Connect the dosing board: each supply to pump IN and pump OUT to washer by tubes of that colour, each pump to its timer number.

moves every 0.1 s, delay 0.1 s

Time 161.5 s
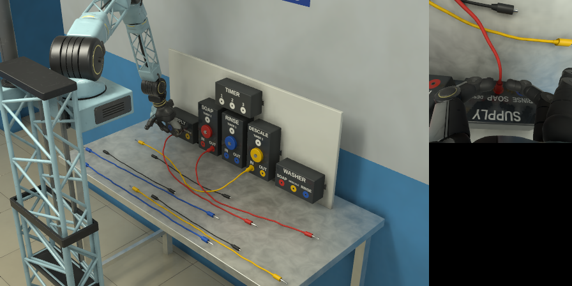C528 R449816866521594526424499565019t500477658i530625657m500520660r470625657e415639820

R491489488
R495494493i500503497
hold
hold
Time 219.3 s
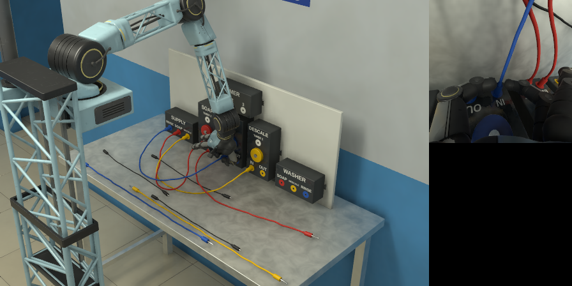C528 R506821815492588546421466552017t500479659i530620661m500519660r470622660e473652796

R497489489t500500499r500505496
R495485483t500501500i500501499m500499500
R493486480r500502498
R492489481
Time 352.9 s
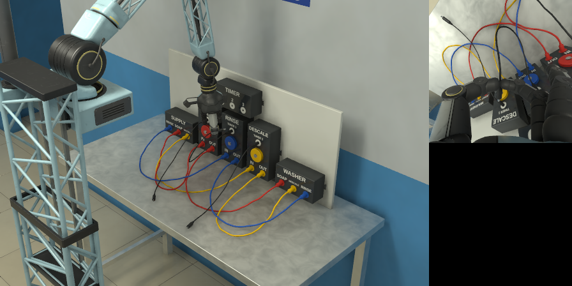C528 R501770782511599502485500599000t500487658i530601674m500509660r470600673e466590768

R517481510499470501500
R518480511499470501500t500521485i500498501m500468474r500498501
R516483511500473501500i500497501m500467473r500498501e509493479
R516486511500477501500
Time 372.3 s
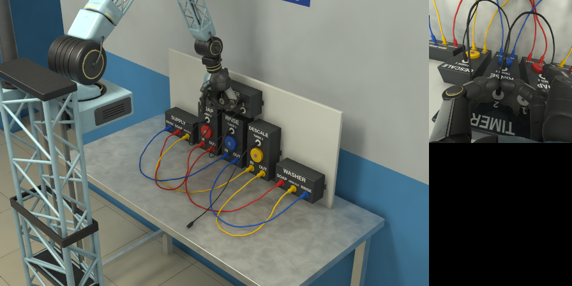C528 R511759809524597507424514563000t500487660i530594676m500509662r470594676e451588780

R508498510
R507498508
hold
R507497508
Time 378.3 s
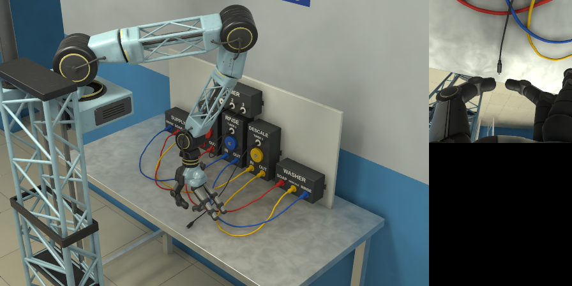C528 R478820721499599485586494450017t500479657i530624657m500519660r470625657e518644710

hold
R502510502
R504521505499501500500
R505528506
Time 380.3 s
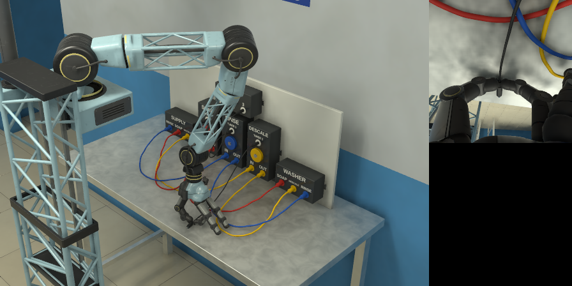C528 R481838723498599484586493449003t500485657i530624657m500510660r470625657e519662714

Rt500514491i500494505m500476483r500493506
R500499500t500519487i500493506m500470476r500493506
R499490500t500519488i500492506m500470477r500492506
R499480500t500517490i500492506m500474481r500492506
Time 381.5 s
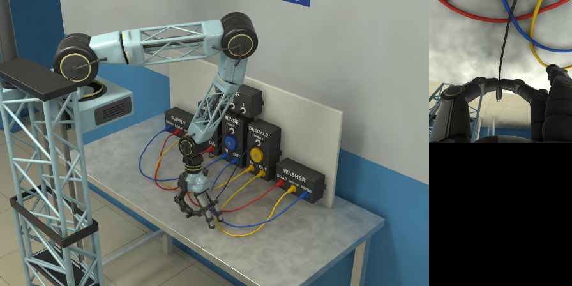C528 R481828723498599484586493449000t500486658i530598675m500508660r470599675e518651715

R500496500500495500500i500498501
R500490500500488500500e498491505
R499484500500482500500e496484511
R498478502500477500500t500512493m500481488r500501499
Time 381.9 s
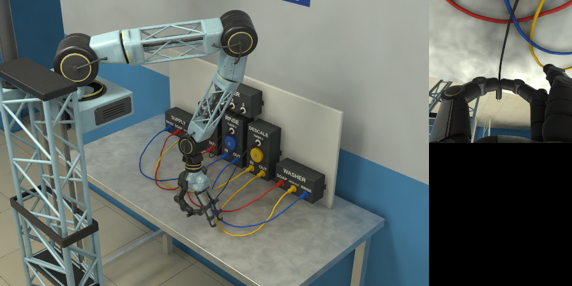C528 R481825723500599484591493459000t500486658i530595676m500508660r470599675e517648717

R496467510500475500500t500514492m500478485
R493457519500474500500t500516490m500475482r500500499
R490450527500475501500t500518488m500472479r500498501
R489447530500476501500t500520487m500469476r500496501e468441544
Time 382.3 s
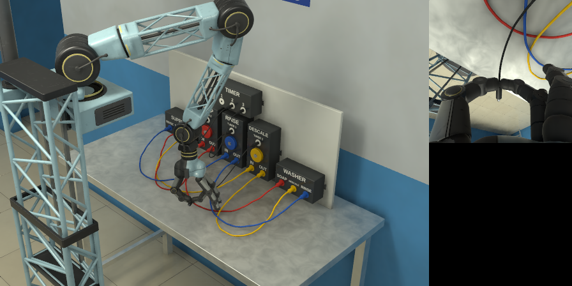C528 R479810729506599486600493495000t500486658i530595676m500508660r470599675e510629732

R489448531500478501500t500522485m500467473e463441541
R490450529500479501500m500466472r500497501e461442534
R490451529500479501500t500522484e455443531
R490452529500479501500e449443531
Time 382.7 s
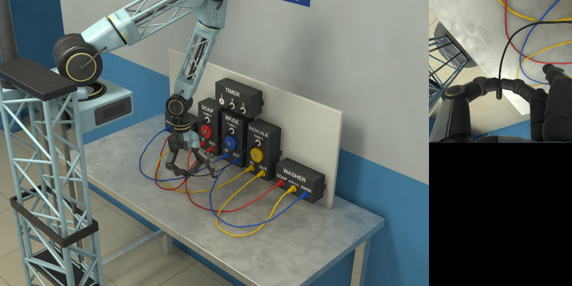C528 R474788742509599489596494527000t500487658i530595676m500508661r470595676e493604746

R491456527500481501500e445448531
R493461525499482501500e445454528
R495466524499482501500e445461525
R496469523500483501500e445466523
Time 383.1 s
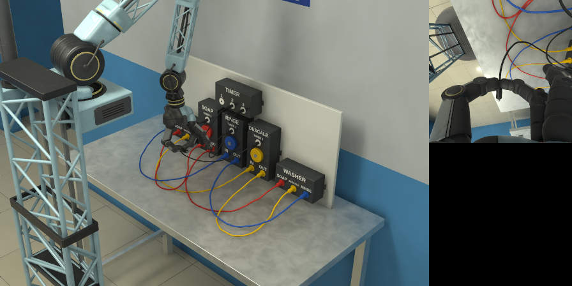C528 R471770753511599492584495553000t500487658i530595676m500508661r470594676e471584757

R497473522500483501500e447472521
R498476521500483501500t500521485i500499500m500467473
R500478521500483501500t500522484m500466471
R501479523499482501500
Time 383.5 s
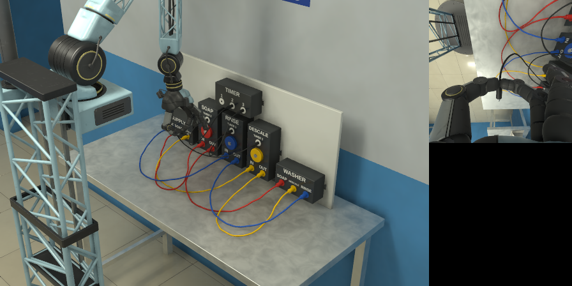C528 R469758762511599495568496573000t500487658i530594676m500508661r470594676e450574763

R503481525499479501500
R504483529499476500500i500501500
R508487531499474500500
R512493532499472501500
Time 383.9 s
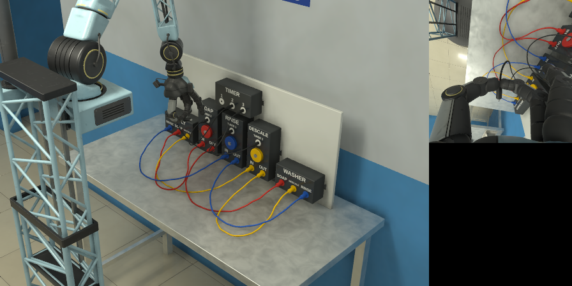C528 R470751774512599498542497591000t500487658i530594676m500508661r470594676e434570770

R516500533500470501500
R519506533500470500500
R520508532500470500500
R519509532500470501500
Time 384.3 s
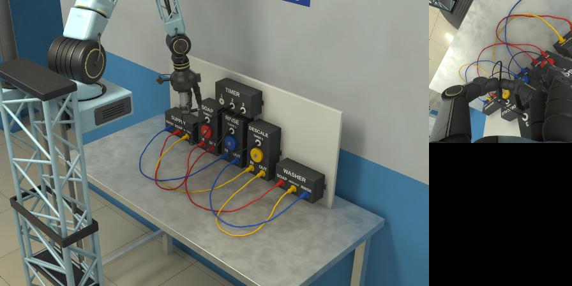C528 R477751788511599501499499600000t500487658i530595676m500508661r470594676e437573772

R518509533500470501500
R519509532500470501500
R519508531500471500500
R518508530500472500500
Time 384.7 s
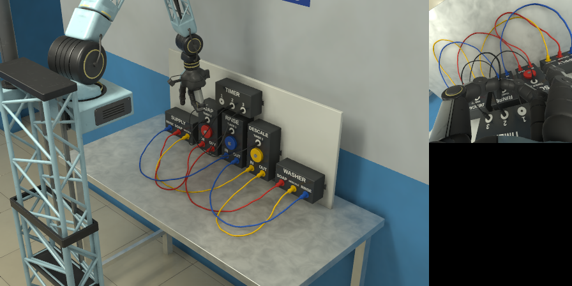C528 R485755802508600504456500590000t500487658i530595676m500508661r470594676e446579774

R517508528500476500500
R517507524500482501500
R518506522501491501500
R517505517501497500500
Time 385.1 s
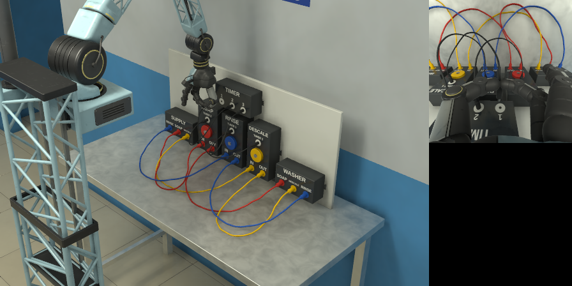C528 R492758813506600506430500571000t500487658i530595676m500508661r470594676e453585776

R509503510t500521486i500499500m500468474
Rt500518488i500495502m500472479r500496502
R500499500t500515491i500492503m500476484r500492503
Rt500511493i500495502m500481488r500495502
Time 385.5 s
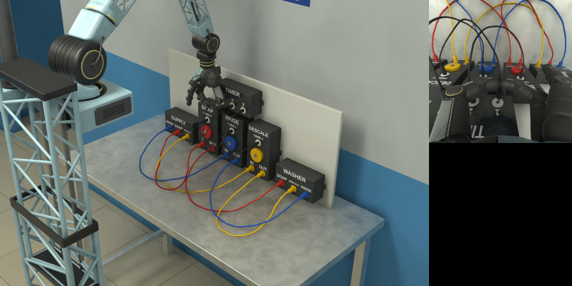C528 R495759817506600506429500571000t500487658i530592677m500508661r470592677e454587777

Ri500500501r500499500
Ri500504499r500504499
hold
Ri500503498r500504499
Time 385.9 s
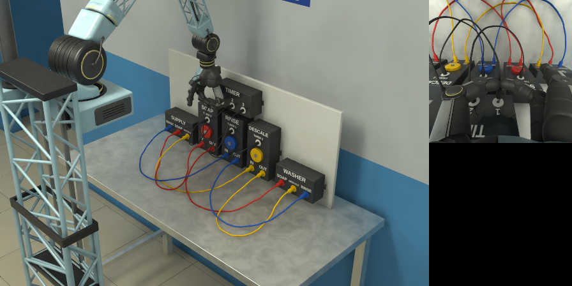C528 R496759817506600506429500571000t500487659i530591678m500508661r470591678e454587776

R501501500
R503503503499502500500
R505505506499504500500
R506506507e496508511
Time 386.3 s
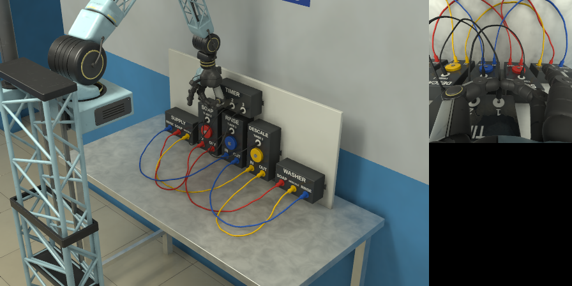C528 R497760818506600506431500573000t500487659i530594676m500508661r470594677e454589778

R506506506e499508509
R506506505e502507506
R506505504e503506503
R504503503e502504502
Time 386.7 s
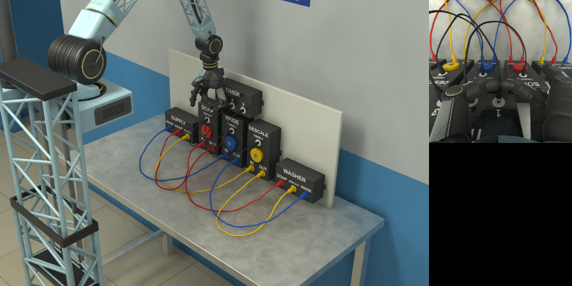C528 R499763820506600505432500573000t500487659i530594676m500508661r470594677e454592781

R502500503501500499500e501501500
R502496502502500497500t500514491i500501500m500478485r500501499e499495497
R502491501503499496500t500516490m500475482e497491494
R502488502504498495500t500518488m500472479
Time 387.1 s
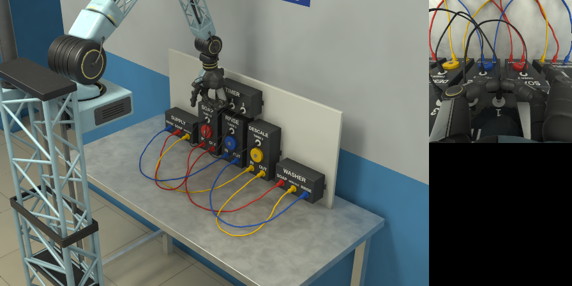C528 R499762820509599508432501573000t500487659i530595676m500508661r470594677e454590780

R502488502505499495500t500520486m500469475
R502490503t500522483m500466471
R502494502t500524482m500464469
hold
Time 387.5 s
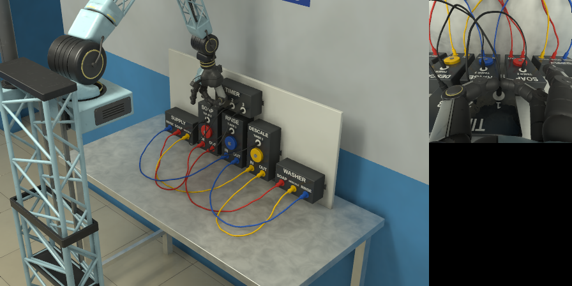C528 R499759820512599511431500572000t500486660i530595676m500508662r470595676e453588778

R502496502501499499500
hold
hold
R504496504503499496500
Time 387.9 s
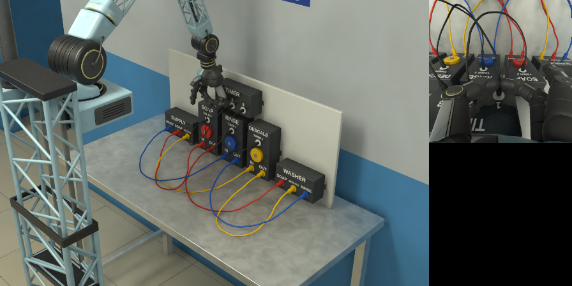C528 R499759820512599511431500572000t500486660i530595676m500508663r470595676e453588778

R505495505505499494500
R508494508505499495500
R509495509
R507497508
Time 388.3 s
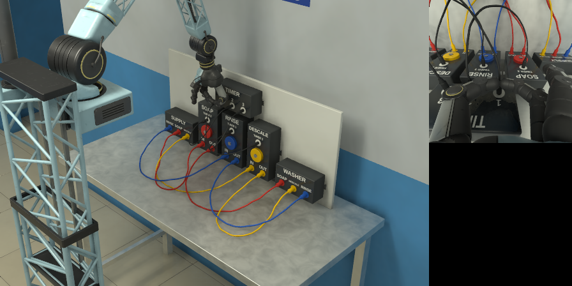C528 R500759821516598515430501571000t500486660i530595676m500508663r470595676e454587777

R507498508
hold
R507498508
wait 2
R504498505t500522483i500503499m500467471r500503499
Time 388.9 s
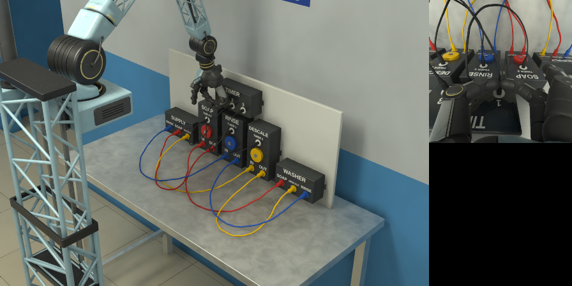C528 R500759821516597515430501571000t500486660i530595676m500508663r470595676e454587777

R502498503t500511491i500514492m500482485r500514493
R501499501t500497498i500520488m500503495r500521487
R501499501t500492499i500521487m500511497r500522486
R500499500t500492499i500518487m500512498r500516489
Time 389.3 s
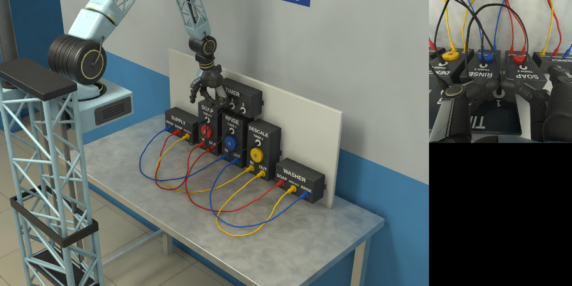C528 R500759821517597516430501571000t500486659i530607670m500509661r470607670e454587777

R499499498t500493500m500509501r500510492
R497494496t500497500m500503501
R494488493t500500499i500503497r500503497
R488484488t500501500r500504496
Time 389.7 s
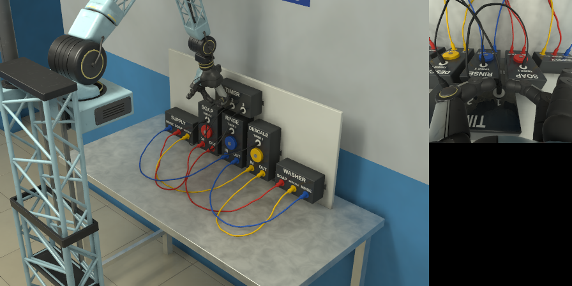C528 R500758821517597516430501571018t500478658i530622659m500520660r470622660e453585775

R485483486i500504497m500499500
R486486487
R490490489i500502498r500504496
R495495494
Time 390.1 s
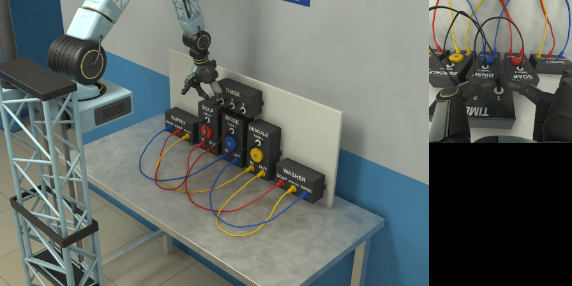C528 R494751815517597517430500571017t500479658i530625657m500519660r470622659e449578771

R498498498r500503497
hold
hold
Rr500503497
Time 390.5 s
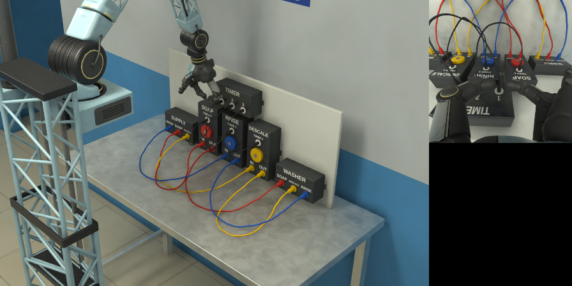C528 R493751814517597516430501571017t500479658i530625657m500519660r470621660e448577770

hold
R499499498t500498500m500502500
R493496491501500499500t500495500m500505500r500503497
R485492481502500498500t500491500m500509500
R476488470503500497500t500489500m500510500
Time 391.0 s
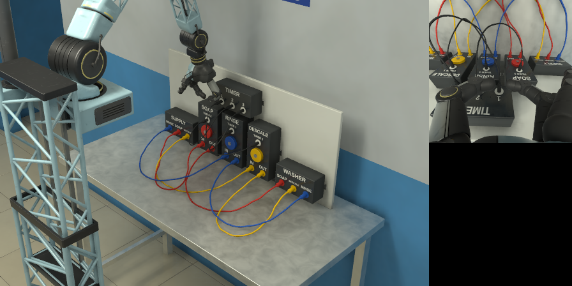C528 R491750812518597517430501571022t500476658i530625657m500522660r470620661e447575768

R471487464504500496500t500490501m500509500r500503497
R468488461505499496500m500506500
R468489460505499495500t500496500r500503497e499483473
R469492460506500494500r500503497e501488478
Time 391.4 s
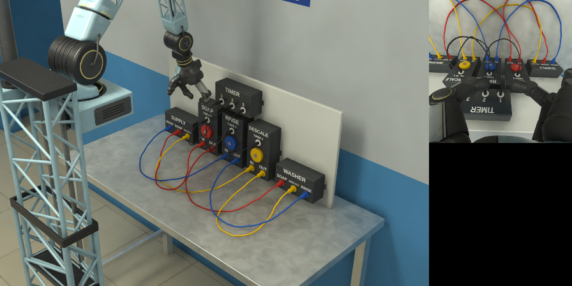C528 R479744797524594524429500571043t500466659i530625657m500532660r470618663e445566757

R476496470505500495500r500503497e502495487
R488499487r500503497e502499495
Rr500504496
hold
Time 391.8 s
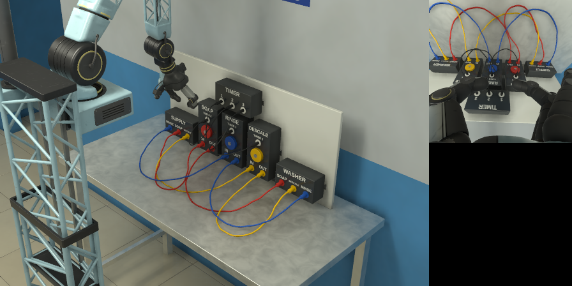C528 R472743787529591529429500571045t500465658i530625657m500533660r470616665e446565754

Rr500506495
hold
hold
Rr500505496
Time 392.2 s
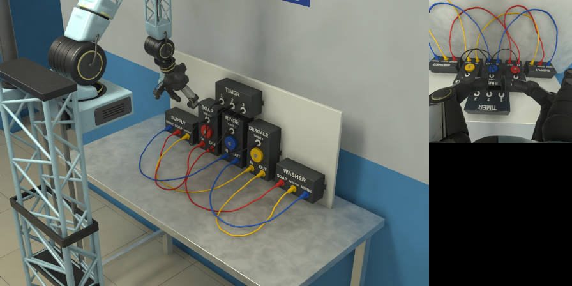C528 R472743787529591529429500571045t500465658i530625657m500533660r470617663e446565754

Rr500505496
Rr500505496
Rr500504496
Rr500503497
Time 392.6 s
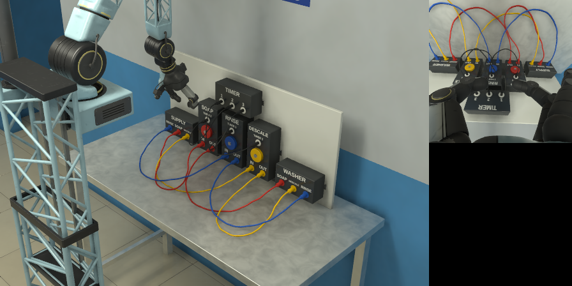C528 R472743787529591529429500571045t500465658i530625657m500533660r470622660e446565754

hold
hold
hold
hold
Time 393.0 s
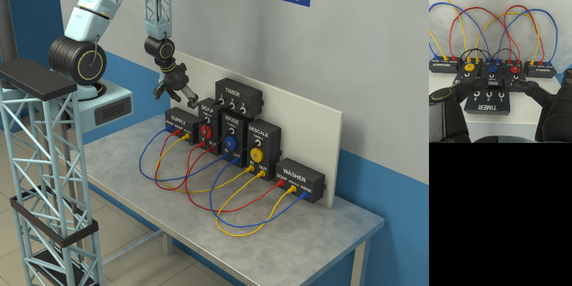C528 R472743787529591529429500571045t500465658i530625657m500533660r470624657e446565754

hold
hold
hold
hold
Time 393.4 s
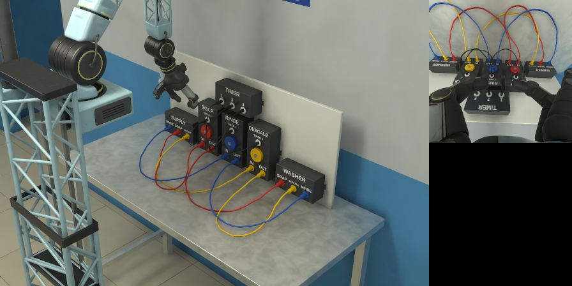C528 R472743787529591529429500571045t500465658i530625657m500533660r470625657e446565754

done
